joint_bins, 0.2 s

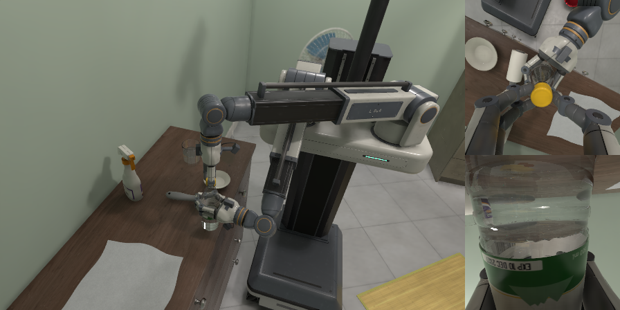R joints 2 55 89 -85 -96 35, 426 -429 109, -17 -98 -1, 98 -17 0, 0, tips 0 -8 141, 12 -1 141, -12 -1 140. L joints -55 95 251 0 -94 -102, 435 -382 215, 1 -1 -100, 92 39 0, 20, tips 0 19 145, 12 -19 145, -12 -16 146. Torso joints 712. Camera 1055 -155 832, -76 -20 -62, -29 96 5

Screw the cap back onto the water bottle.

128 128 128 128 128 128 0 128 128 128 128 128 128 128 128 128 128 128 126 128 128 101 10 128 128 128 128 128 128 128 128 128 128
